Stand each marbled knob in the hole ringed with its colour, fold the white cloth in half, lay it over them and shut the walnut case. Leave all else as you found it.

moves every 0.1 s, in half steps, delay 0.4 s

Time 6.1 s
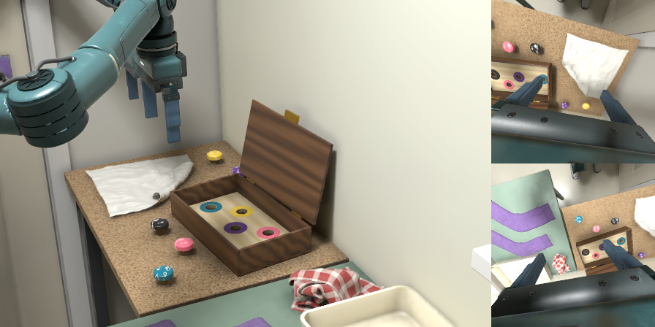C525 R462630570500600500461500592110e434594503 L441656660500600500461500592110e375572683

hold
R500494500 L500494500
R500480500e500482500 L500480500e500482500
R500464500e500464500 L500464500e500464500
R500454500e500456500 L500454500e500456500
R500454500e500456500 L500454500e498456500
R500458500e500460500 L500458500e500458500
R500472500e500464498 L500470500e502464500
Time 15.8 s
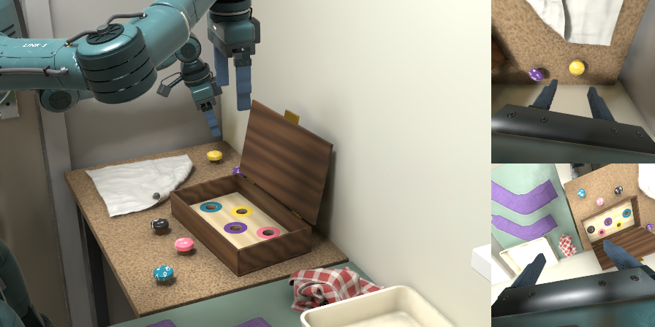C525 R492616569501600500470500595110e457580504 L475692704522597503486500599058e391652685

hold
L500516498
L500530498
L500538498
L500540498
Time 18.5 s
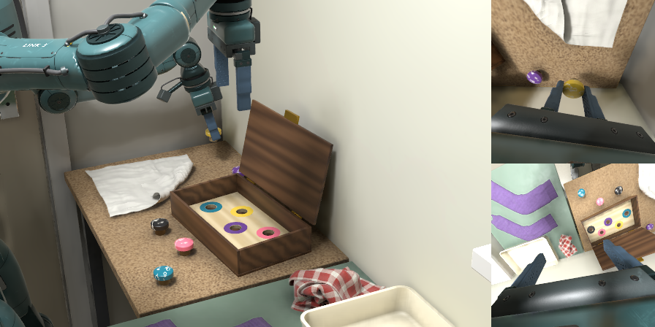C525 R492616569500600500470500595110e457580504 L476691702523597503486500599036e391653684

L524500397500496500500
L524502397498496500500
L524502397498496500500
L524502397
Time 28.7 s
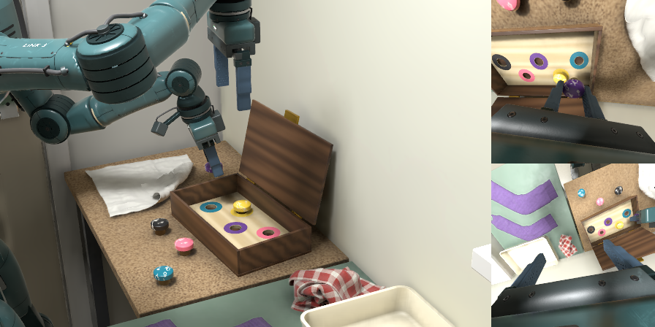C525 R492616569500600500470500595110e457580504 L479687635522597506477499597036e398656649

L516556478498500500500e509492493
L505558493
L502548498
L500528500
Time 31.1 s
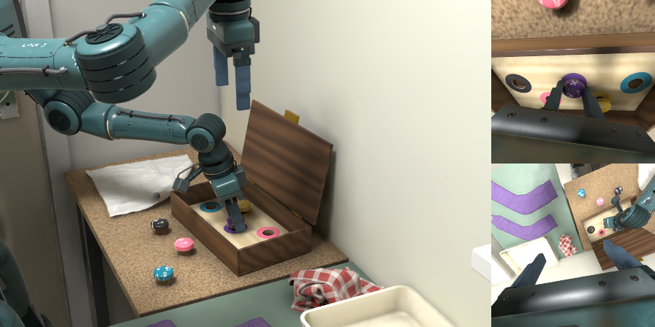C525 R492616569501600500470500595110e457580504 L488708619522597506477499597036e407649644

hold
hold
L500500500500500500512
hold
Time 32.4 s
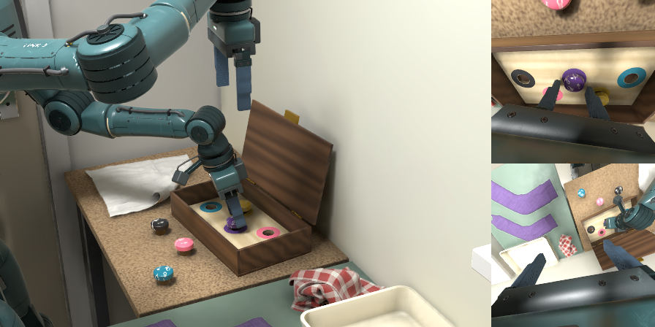C525 R492616569500600500470500595110e457580504 L488700620523597507476499597048e406650645

L447498567496466487463
L447502565492466487500
L447502565492468487500
L447502565494468487500e435526530
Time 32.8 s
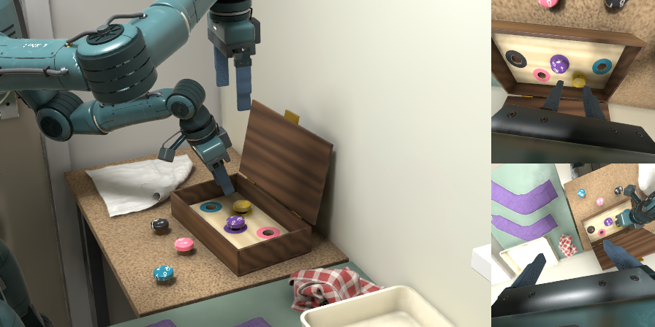C525 R492616569500600500470500595110e457580504 L481689628528594517461496592033e401654648

L447504565494466487500
L447506565492466489500
L447508565491468491500
L448514563488468496500
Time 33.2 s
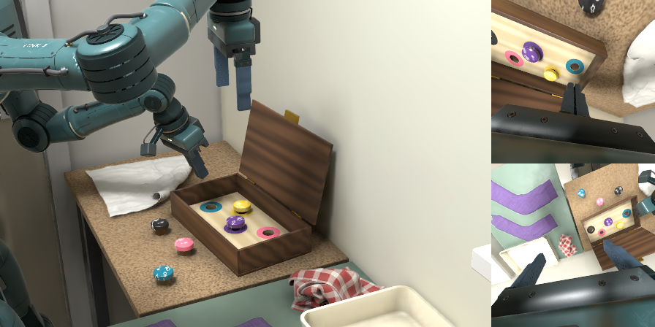C525 R492616569500600500470500595110e457580504 L468689644534592520437507577000e382664656

L448524559485468504500
L449532553484470510500
L452538547482474513500
L455538544481474515500e483500507
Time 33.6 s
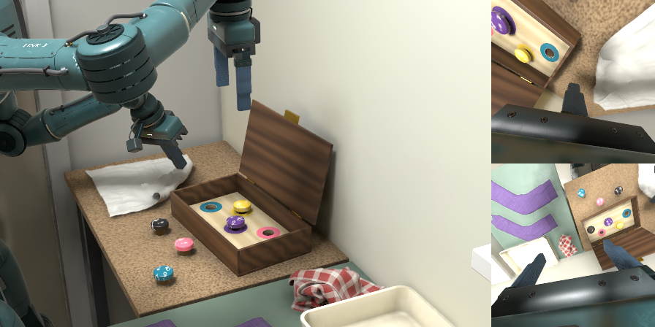C525 R492616569500600500470500595110e457580504 L457691656535591522422516560000e371667659

L457538542481474517500
L462532539483478516500
L469526528486484510500
L481516517493490507500
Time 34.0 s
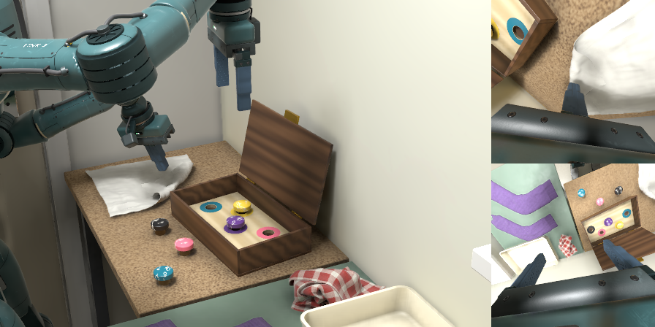C525 R492616569500600500470500595110e457580504 L446698668524596516409516539000e362668659

L493506507497496504500
hold
hold
L502514498
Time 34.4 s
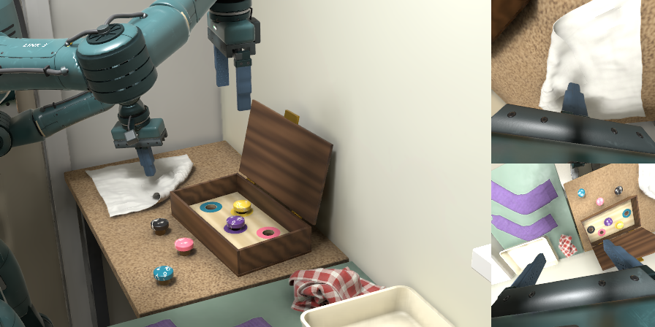C525 R492616569500600500470500595110e457580504 L438705675512599507403510523000e360668660

L504526499
L504530499
L502526498
L500516498
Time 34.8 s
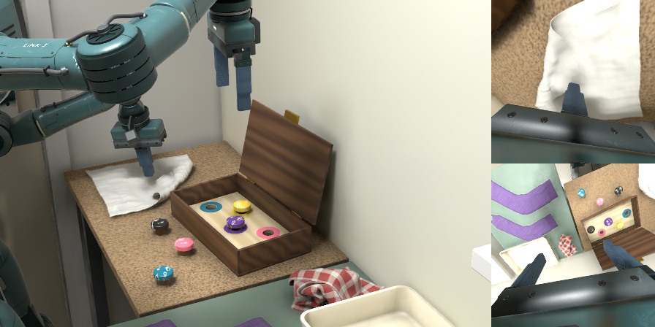C525 R492616569500600500470500595110e457580504 L438706675512599507403510523000e360668660

hold
hold
hold
L504500499
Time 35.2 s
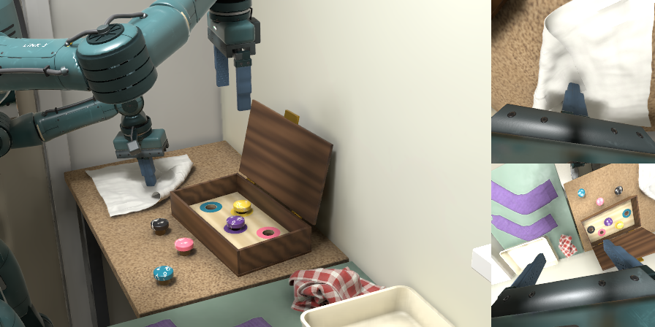C525 R492616569500600500470500595110e457580504 L439711675512599507403510523000e359668659

L521502493
L543504486
L553506482
L558504481
L560504481
L560504479
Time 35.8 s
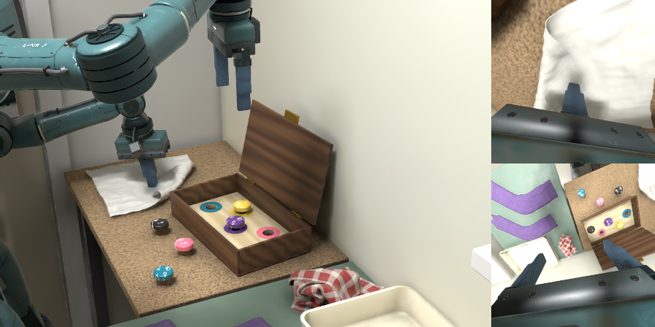C525 R492616569501600500470500595110e457580504 L441711674512599507403510523000e361668659

L560504479
L560504481
L553504482498500500500
L545504485
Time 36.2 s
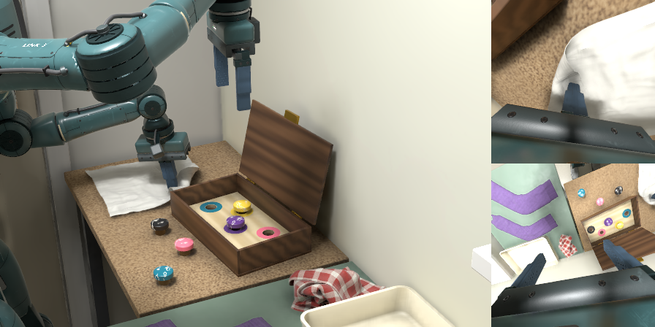C525 R492616569501600500470500595110e457580504 L454711670511599508403509523000e376666657

L528504490
hold
hold
hold
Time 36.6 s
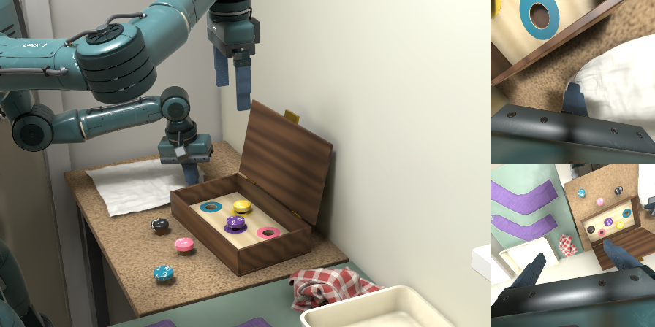C525 R492616569501600500470500595110e457580504 L466711666511599507403509523000e387662656

hold
L500484502500500498500
L497466504501498496540
L488450510501496492540
L484442514502494488540
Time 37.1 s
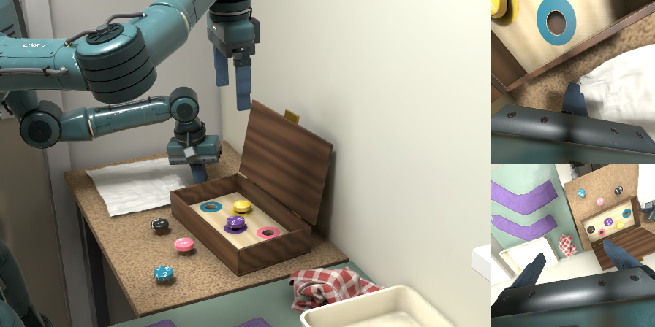C525 R492616569501600500470500595110e457580504 L469711665511599507403509523000e388661656

L486448514502496488540
L488464510502496490500
L493482505
hold
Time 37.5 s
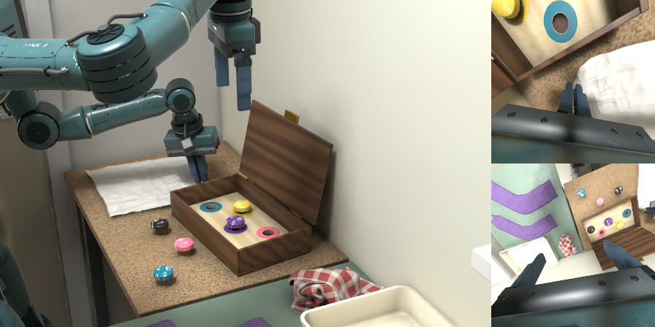C525 R492616569500600500470500595110e457580504 L468704666514599508403512521010e386662656

hold
hold
L499500504498500500500
L489500519496494497500
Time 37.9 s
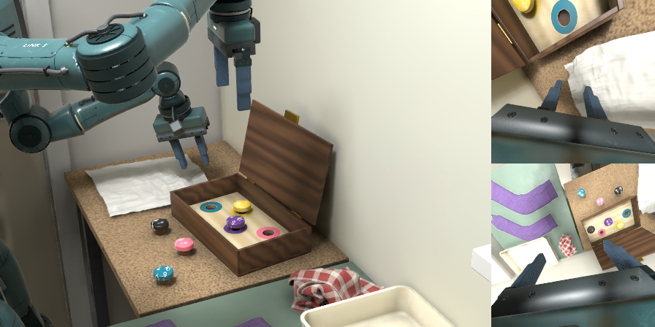C525 R492616569500600500470500595110e457580504 L465696668521597509404519519050e382664656

L471500544494484497500
L453502570492476497500e467510505
L435500589491470495500e459512502
L424498597493468495500e453512501
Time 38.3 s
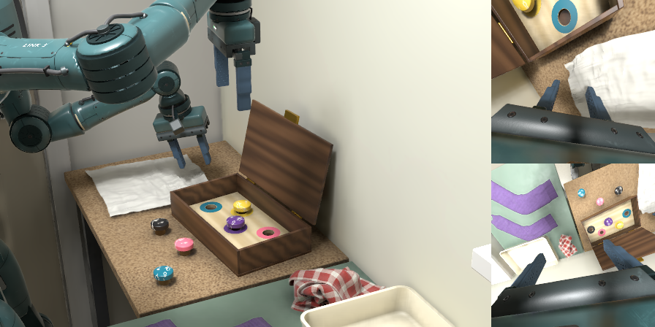C525 R492616569500600500470500595110e457580504 L465696669521597508404520518050e383664656

L421496591497470495500e457508503
L432496572498476498500e465506503
L456496546500484498500
L483498518
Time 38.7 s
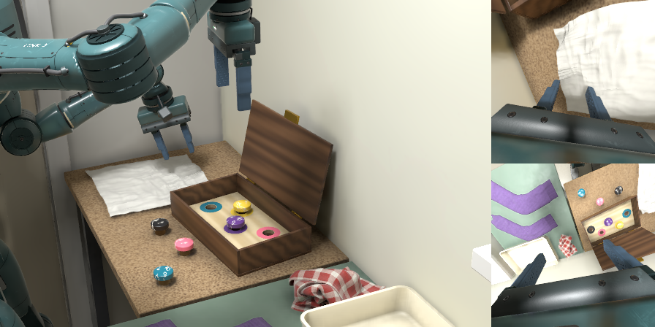C525 R492616569500600500470500595110e457580504 L451696688524597507403524494050e373666657

hold
hold
hold
L500500500
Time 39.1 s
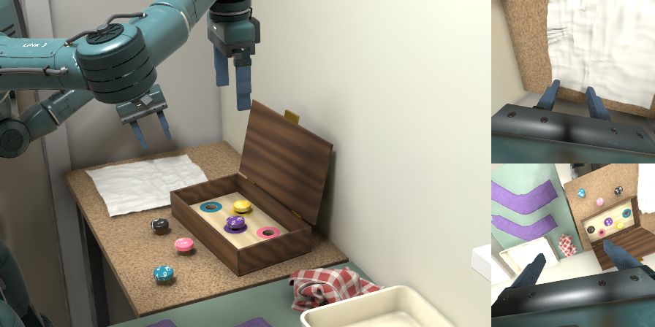C525 R492616569500600500470500595110e457580504 L441695698525596509405526482050e368667657

R500502502502500500500
R495504509506504503500
R487510520511508508500
R481514533516512513500
R475516545524518518500e499510496
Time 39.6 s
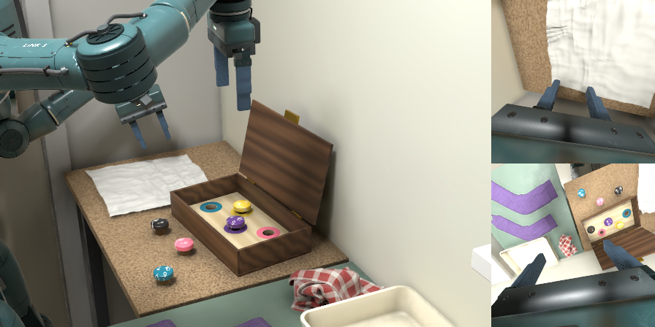C525 R492616569500600501470500595110e457580504 L441695698524597510405526482050e368667657

R467516556529522523500e497508493
R462512565534528530500e499514496
R456506572537536536500e499520496
R453498578537544546500e496524489
